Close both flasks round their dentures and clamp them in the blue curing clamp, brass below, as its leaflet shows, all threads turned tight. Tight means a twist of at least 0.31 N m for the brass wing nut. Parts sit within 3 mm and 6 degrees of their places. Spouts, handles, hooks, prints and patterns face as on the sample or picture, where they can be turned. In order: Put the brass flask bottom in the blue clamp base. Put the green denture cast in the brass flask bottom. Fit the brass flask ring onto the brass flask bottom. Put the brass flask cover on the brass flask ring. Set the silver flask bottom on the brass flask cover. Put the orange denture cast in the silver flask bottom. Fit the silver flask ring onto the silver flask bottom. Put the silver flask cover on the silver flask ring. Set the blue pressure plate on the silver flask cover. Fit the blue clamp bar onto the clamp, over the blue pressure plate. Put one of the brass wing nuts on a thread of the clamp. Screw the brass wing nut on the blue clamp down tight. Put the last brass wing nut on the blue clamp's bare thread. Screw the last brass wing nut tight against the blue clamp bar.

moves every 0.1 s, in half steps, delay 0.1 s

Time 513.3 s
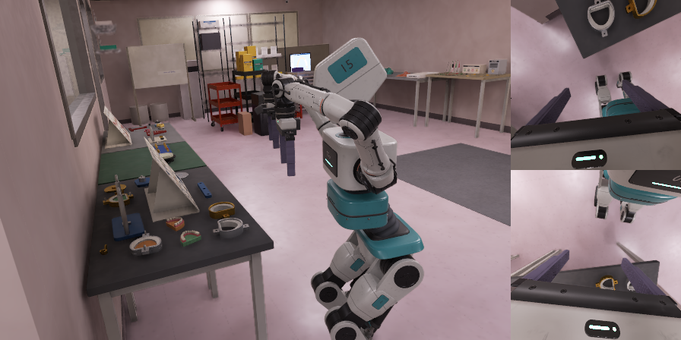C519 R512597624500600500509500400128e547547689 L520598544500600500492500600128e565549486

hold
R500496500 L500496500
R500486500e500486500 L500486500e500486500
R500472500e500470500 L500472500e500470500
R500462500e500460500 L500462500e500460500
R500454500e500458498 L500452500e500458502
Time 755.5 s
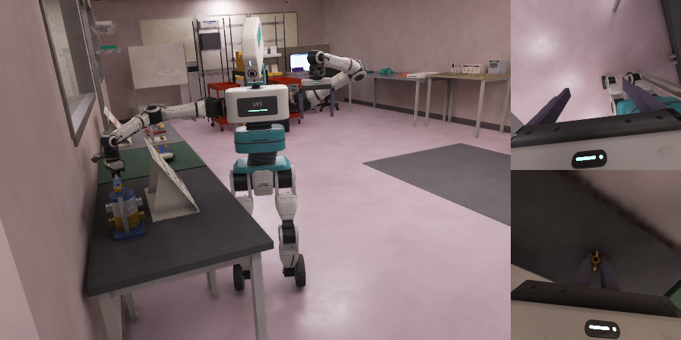C519 R324656662500600500433500574019e361573725 L566582679500600500400500499128e623536724

R502444500500482500500
R502424498500468500500
R502414498500458500500
R502412500502452500500
R502414500502450500500e503478493
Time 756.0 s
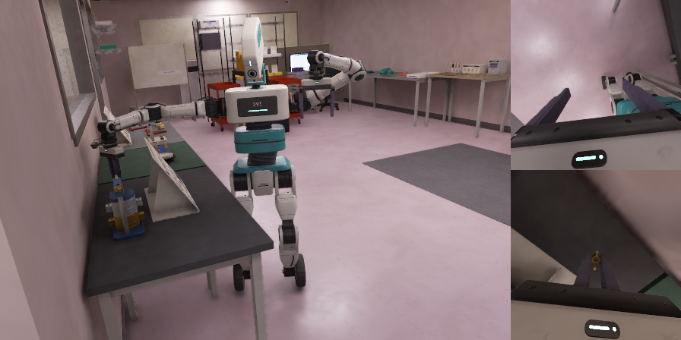C519 R324638661500600499415500553019e360571728 L566582679500600500400500499128e623536724

R502416498500450500500
R502414500500450500500
R502414500502450500500
R504416497502456500500
R502424498502464500500
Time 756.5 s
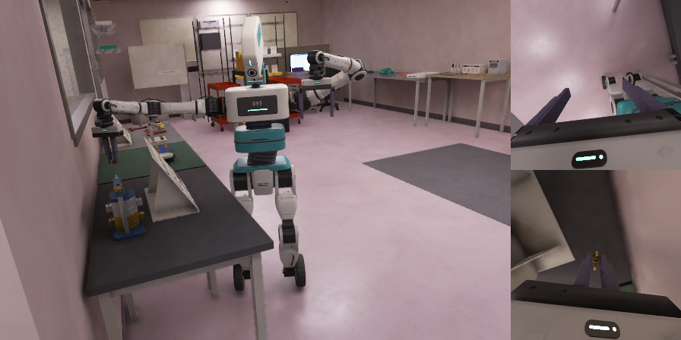C519 R325614661500600500400500508019e361565725 L566583679500600500400500499128e623536724

R502444500500476500500
R502468500500486502500
R500486500
R500496498500498500500
R500500500
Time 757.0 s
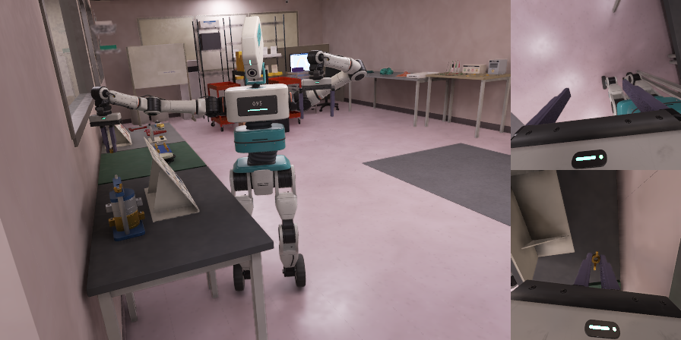C519 R325603661500600500400500491019e363561721 L566582679500600500400500499128e623536724

hold
B501500501
B509500508
B523500520
R501502492 B538501534
R503502490 B549502543
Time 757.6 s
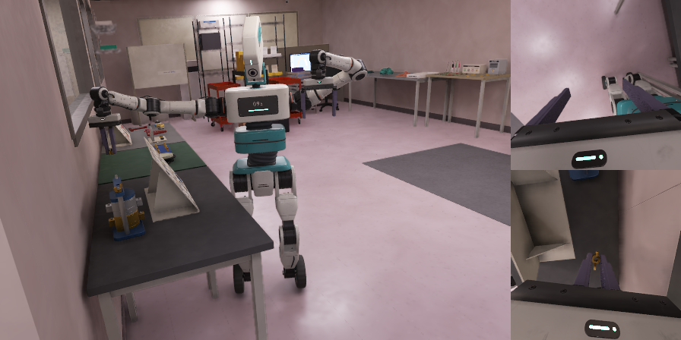C519 R329602648500600499401500487019e364561713 L569582676500600499400500495128e624536723

L504502498 B554502547
B552502546
B544502539
B532501528
B516501515
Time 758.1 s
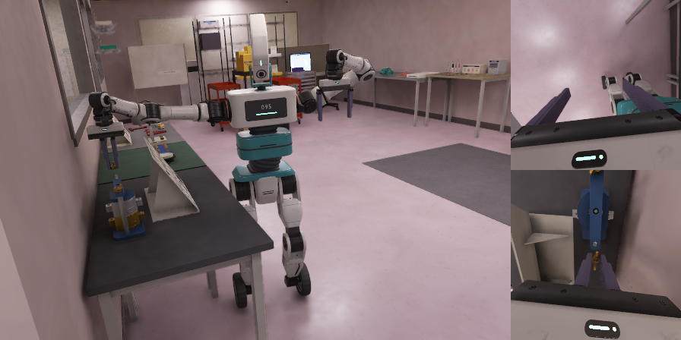C519 R353603593500600500404500471019e376561663 L585583661500600500402500479128e630536718

R496498508 L496498502
R495498508
hold
hold
hold
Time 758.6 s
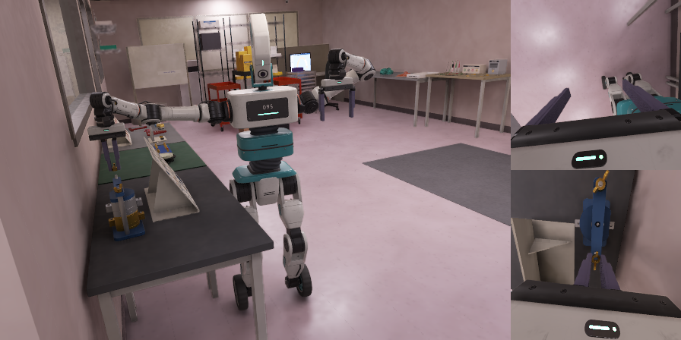C519 R355603590500600500405500469019e378561657 L586582661500600500403500477128e631536717

hold
L500500502
hold
hold
R500502500
R498512502
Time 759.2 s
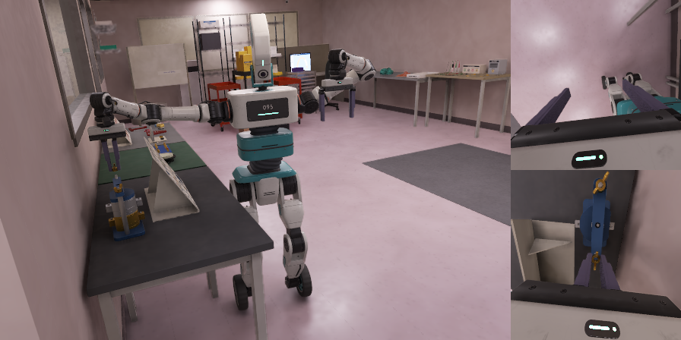C519 R355603590500600500405500469019e378561657 L586583661500600500403500477128e631536717

R498520506
R498514504
R500504502
hold
hold
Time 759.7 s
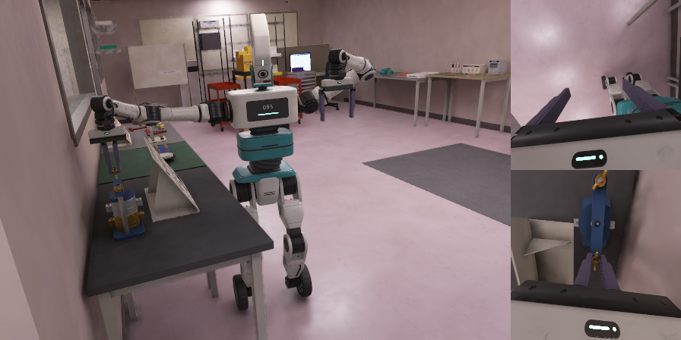C519 R355606590500600500405500469019e377562658 L586583661500600500403500477128e631536717

hold
R500504500
R500508500
R500508500
R500508500
R500508500
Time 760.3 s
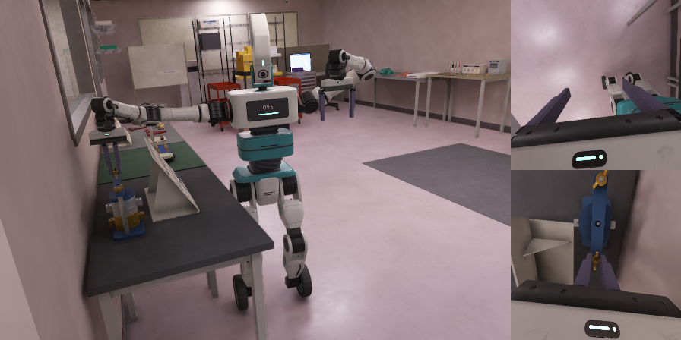C519 R355607590500600500405500469019e377563658 L586583661500600500403500477128e631536717

R500508500
R500510500
R500510500
R500508500
R502506500
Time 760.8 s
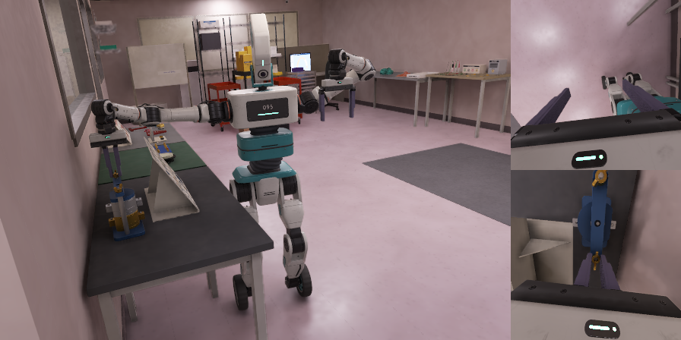C519 R355610590500600500405500469019e377564659 L586583661500600500403500477128e631536717

R502506500
hold
R500500500
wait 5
R502500500500526500500
R502500500500554500500
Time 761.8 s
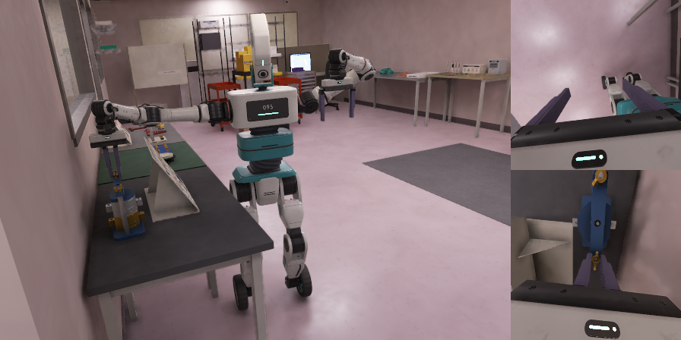C519 R354610590500600500404500472019e377564659 L586583661500600500403500477128e631536717

R502500500500578500500
R502500500500594500500
R502500500500602500500
R502500500500600500500
R502500500500584500500
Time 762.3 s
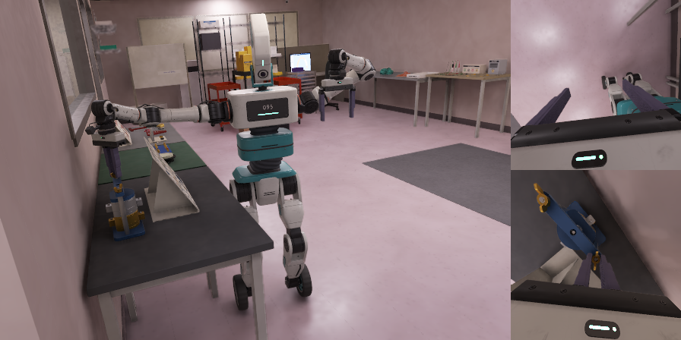C519 R355610590500600500414500552019e377564659 L586583661500600500403500477128e631536717

R502500500500564500528
R500500500500536500500
R500500500500512500500
hold
R500500500
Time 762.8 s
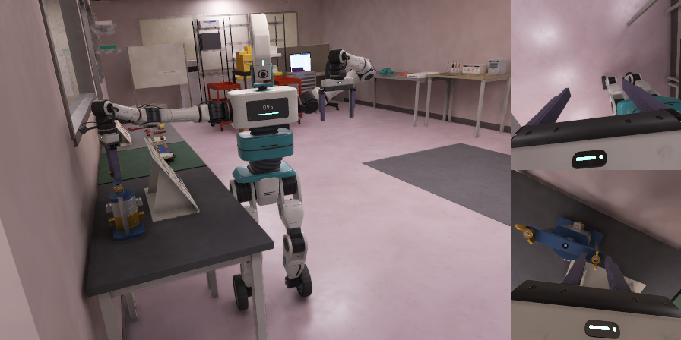C519 R355610590500600500442500581047e377565659 L586583661500600500403500477128e631536717

hold
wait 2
R520494503500498500500
R540488503500496500500
R547486493500496500500
R541490481502494498500
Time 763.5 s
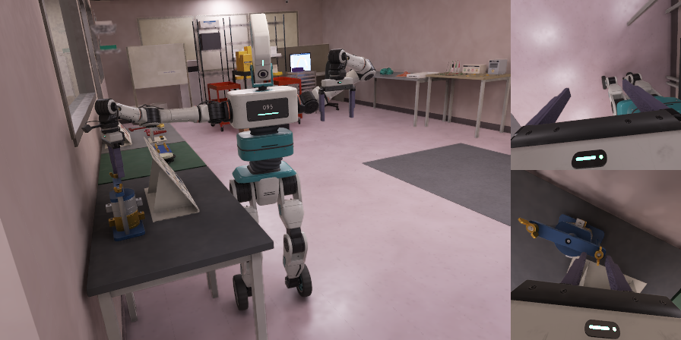C519 R359609591500600500440500580047e376565660 L586583661500600500403500477128e631536717

R528496468502494498500
R515498459500494500500e524480463
R493498457498494500500
R470498462498496500500
R458500473500496500500
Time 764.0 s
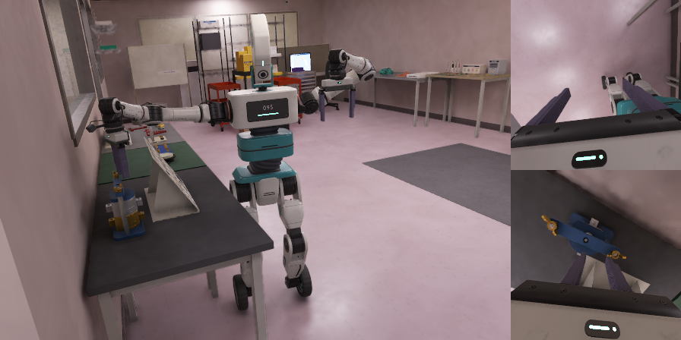C519 R364607583500600501436500577047e381561652 L586583661500600500403500477128e631536717

R455502489500494502500
R461502514498494502500
R470500532498496502500
R487500543500496500500
R511502547502494500500
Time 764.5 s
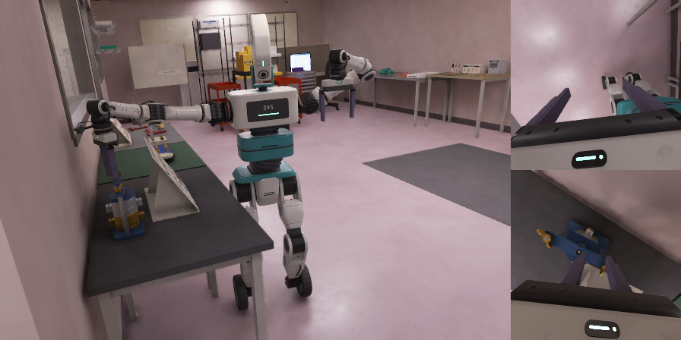C519 R355607582500600500433500574047e384560648 L586583661500600500403500477128e631536717

R529500542
R542498535500496500500
R545498511500494500500
R543500489500496498500
R530502470500496498500
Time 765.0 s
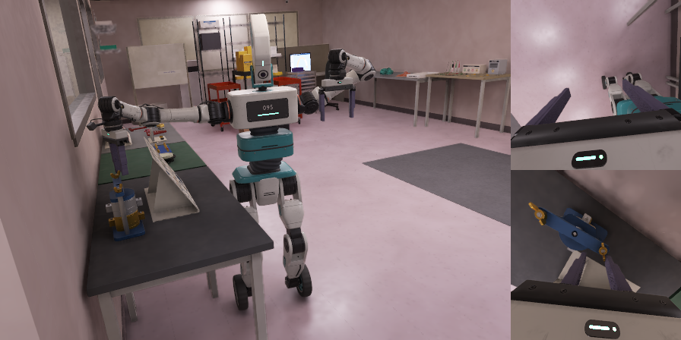C519 R362607591499600500429500571047e376564661 L586582661500600500403500477128e631536717

R515500459500494498500
R493500455500494498500
R475500458500494500500
R460500471
R455502489500496502500
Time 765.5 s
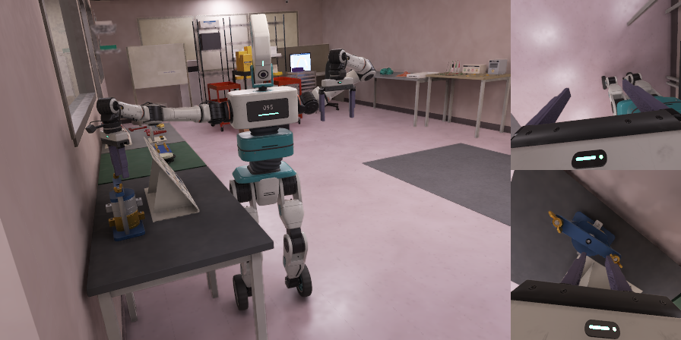C519 R363607581501600501426500567047e383561650 L586583661500600500403500477128e631536717

R459502513498494500500
R470500532498494500500
R487500543500496502500
R511500547500496502500
R529500544502496500500
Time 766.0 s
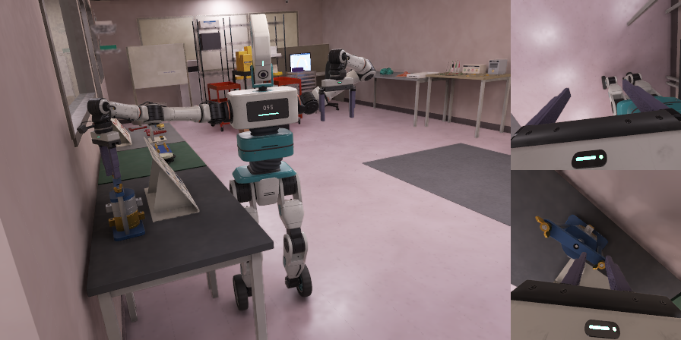C519 R355607585501600500423501564047e381561652 L586583661500600500403500477128e631536717

R540500537502496500500
R543500513500494500500
R543500491500494498500
R530500470502496498500
R513500457502496498500
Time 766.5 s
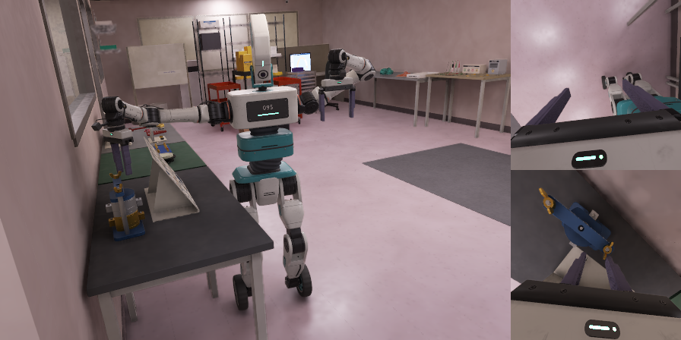C519 R364608591500600500420500560048e375565661 L586582661500600500403500477128e631536717

R495500454500494498500
R477500456498494500500
R464500472498494502500
R456500491500494502500
R459500513500496500500
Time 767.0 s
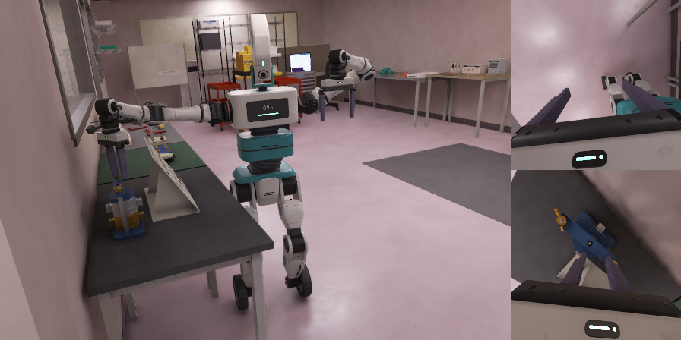C519 R362608581500600500417500556047e383561649 L586583661500600500403500477128e631536717

R468500530500496500500
R487500543500496502500
R511500549500496502500
R527500546500496500500
R538500536500494498500
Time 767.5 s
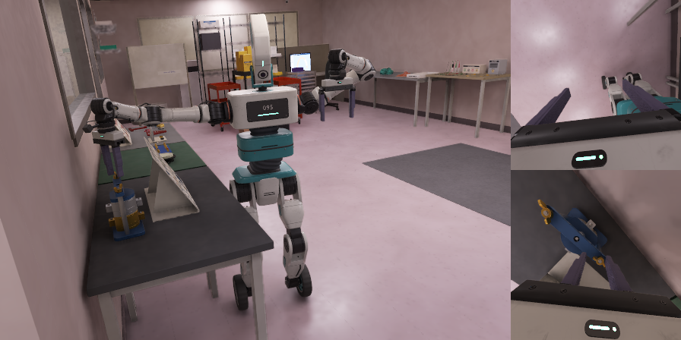C519 R356608588500600500415500552047e378563657 L586583661500600500403500477128e631536717

R543500513502494498500
R541500489502496498500
R530500470500496498500e512484477
R513500457500494500500
R495500454500494500500
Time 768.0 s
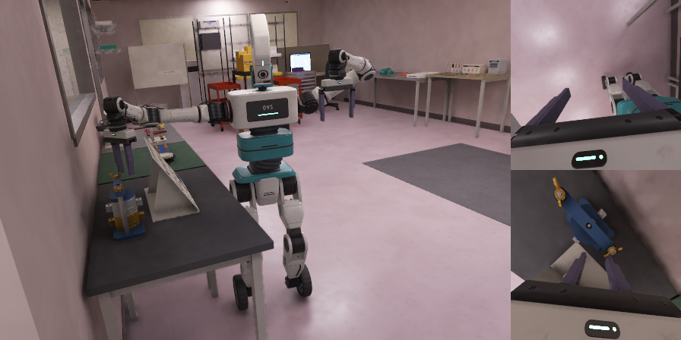C519 R366608590500600500412500548047e376564660 L586582661500600500403500477128e631536717

R481500455500494500500
R466500470498494500500
R456502491
R459500515498496502500
R468502530500494502500
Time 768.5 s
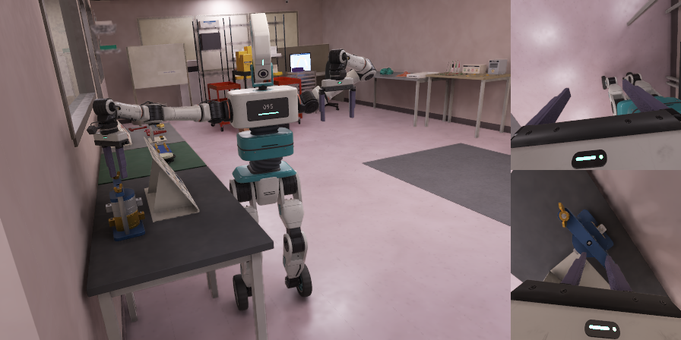C519 R360608581501600501410501544047e383560650 L586583661500600500403500477128e631536717

R485508543500494500500
R503512546500496500500
R498516534
R487518517504500500460
R490510501502500500460
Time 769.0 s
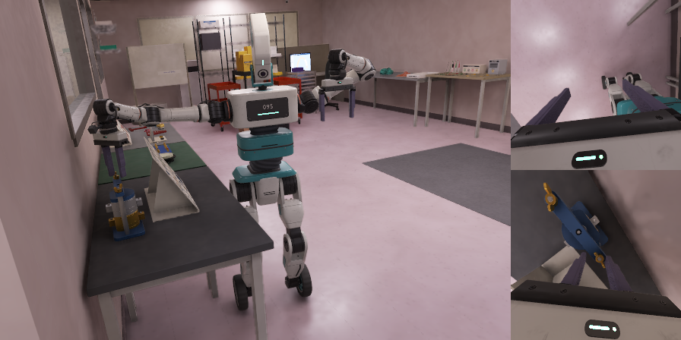C519 R356610590500600500408500540047e376564659 L586583661500600500403500477128e631536717

R496504498500500500460
hold
hold
R500500500500500500471
hold
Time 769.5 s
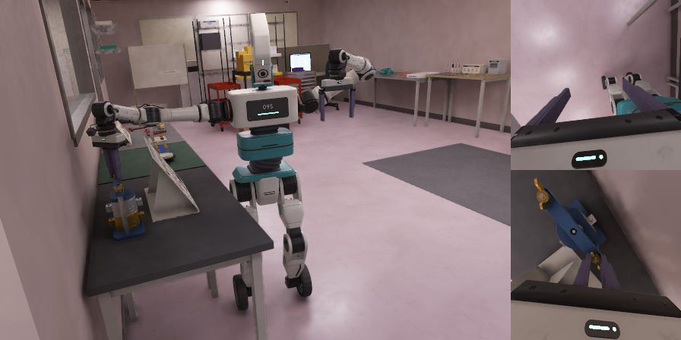C519 R354611590500600500408500540020e376564659 L586582661500600500403500477128e631536717

hold
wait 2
R502500500500526500500
R502500500500552500500
R502500500500564500500
R502498500500568500500
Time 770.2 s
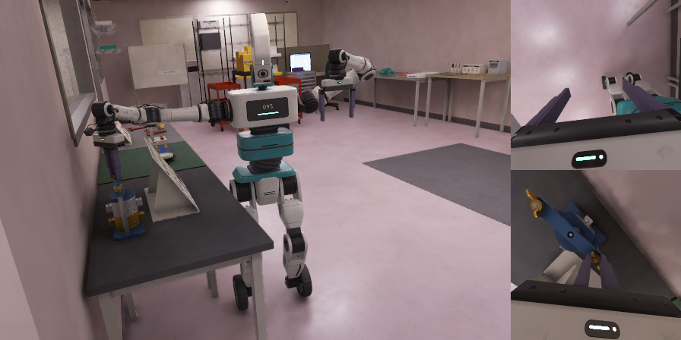C519 R355611590500600500417500556020e376564659 L586583661500600500403500477128e631536717

R502498500500568500500
R502498500500568500500
R502498500500570500500
R502498500500570500500
R502498500500568500500
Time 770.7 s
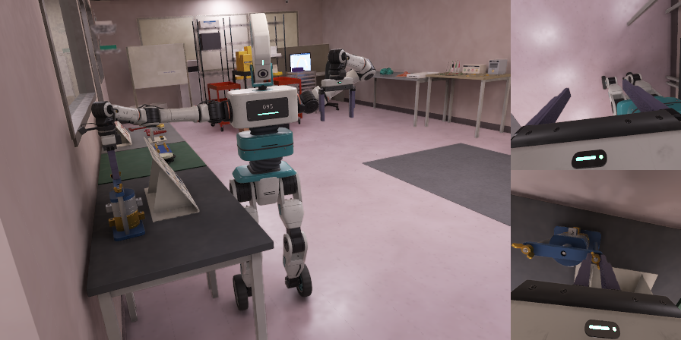C519 R355611590500600500468500595020e376565659 L586583661500600500403500477128e631536717

R502498500500566500500
R502498500500556500500
R502498500500542500500
R502498500500524500500
R500500500500500500500
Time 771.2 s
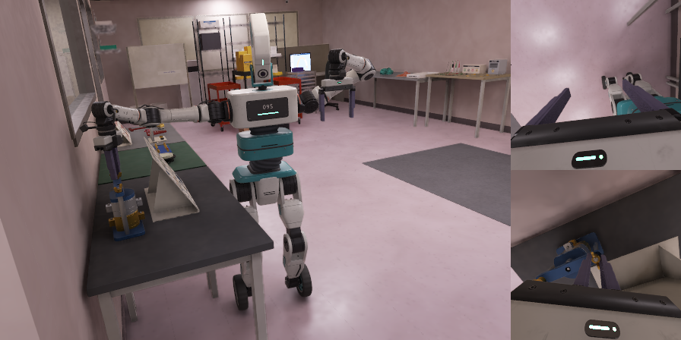C519 R355611590500600500519500598020e376565659 L586582661500600500403500477128e631536717

hold
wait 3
R502500500500498500500
R502500500500504500500
R502500500500510500500
R500500500500516500500
